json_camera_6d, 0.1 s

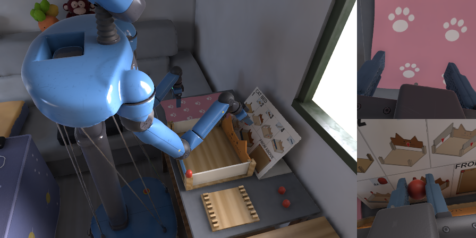R 369 7 1325, 65 44 62, 25 65 -72, 29. L -13 -120 1681, 0 74 67, 25 65 -72, 94. Base. Camera 1082, 0 -75 -67
{"right": {"position": [0.369, 0.007, 1.325], "rotation": [0.721, -0.620, -0.309, 0.248, 0.647, -0.721], "gripper": 0.029}, "left": {"position": [-0.013, -0.120, 1.681], "rotation": [0.968, -0.171, 0.186, 0.253, 0.647, -0.719], "gripper": 0.094}, "base": [0.000, 0.000, 0.000]}

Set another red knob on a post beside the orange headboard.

{"right": {"position": [0.359, -0.001, 1.354], "rotation": [0.721, -0.621, -0.309, 0.251, 0.649, -0.718], "gripper": 0.001}, "left": {"position": [-0.013, -0.120, 1.681], "rotation": [0.968, -0.172, 0.185, 0.253, 0.647, -0.719], "gripper": 0.094}, "base": [0.000, 0.000, 0.000]}
